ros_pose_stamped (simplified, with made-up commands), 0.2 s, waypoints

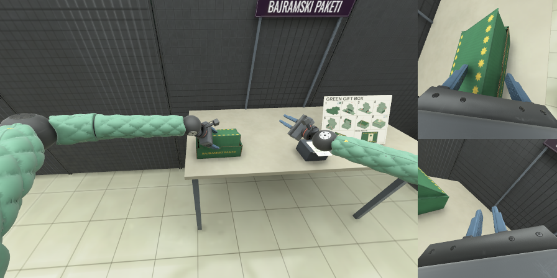R 799 -444 225, 92 39 -5, 29 -58 76, 22. L 788 -93 121, 39 -57 -72, -88 -1 -47, 83. Base. Camera 148 -11 643, 78 -6 -63, -7 -100 0
right_pose: {position: {x: 0.7995, y: -0.4441, z: 0.2252}, orientation: {x: 0.583, y: 0.428, z: 0.673, w: 0.157}}
right_gripper: {position: 0.0223}
left_pose: {position: {x: 0.7885, y: -0.0935, z: 0.1212}, orientation: {x: 0.605, y: -0.703, z: 0.370, w: 0.041}}
left_gripper: {position: 0.0832}
base: {forward: 0.0000, left: 0.0000, turn_left: 0.000}

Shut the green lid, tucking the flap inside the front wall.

right_pose: {position: {x: 0.7978, y: -0.4530, z: 0.2243}, orientation: {x: 0.574, y: 0.448, z: 0.666, w: 0.158}}
left_pose: {position: {x: 0.7859, y: -0.0929, z: 0.1178}, orientation: {x: 0.613, y: -0.703, z: 0.358, w: 0.055}}
left_gripper: {position: 0.0824}
